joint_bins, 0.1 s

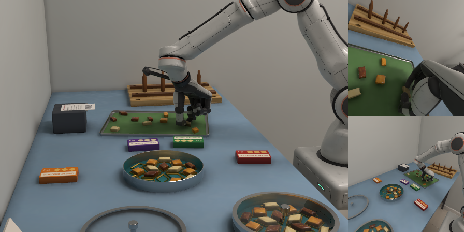R joints 22 25 100 -61 86 101, 494 -320 5, 1 0 -100, -67 -74 -1, 6, tips 24 46 155, 25 84 157, 9 61 105, -14 57 94, -30 55 85. Torso joints 377. Base. Camera 777 1225 526, -14 -94 -30, -99 15 0

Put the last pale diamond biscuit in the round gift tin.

128 128 128 128 128 128 7 128 130 127 128 127 127 128 128 125 128 128 126 128 128 126 128 128 128 128
